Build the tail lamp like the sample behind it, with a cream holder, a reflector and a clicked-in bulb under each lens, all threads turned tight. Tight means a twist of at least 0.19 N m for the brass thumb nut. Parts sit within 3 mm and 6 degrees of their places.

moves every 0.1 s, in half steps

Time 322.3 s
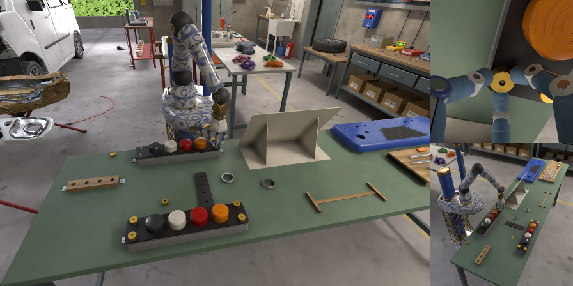C535 R506659478494600501513499599018t500483646i517509646m487507646e469533509

R499498501493610501500t500511495m512494494
R499498501493612501500
R500498503493612501500
R499498504493610501500
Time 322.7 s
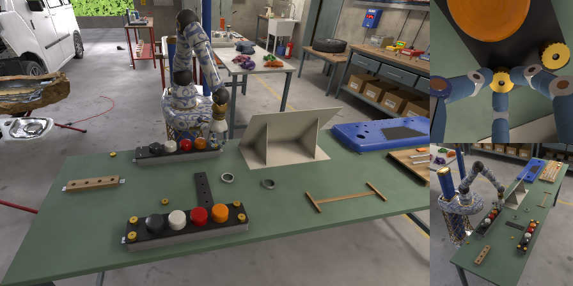C535 R505659478494600501581504559018t500482646i516508646m486506646e475532513

R499498504494610500500
R500498506494612500500
R501498504493612501500
R503498506493610501500i488495495m515496493
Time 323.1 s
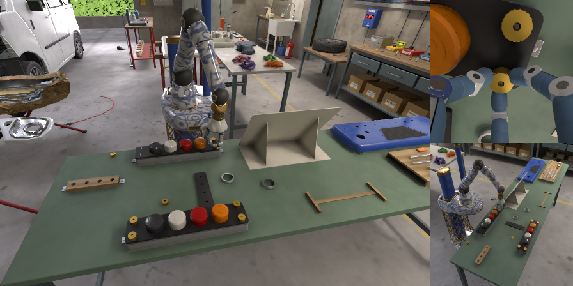C535 R505660478494600501598506481018t500482647i515509646m485506647e480531516

R503498506493610501500
R503498506493612501500
R504498504494612500500
R504498504494610500500
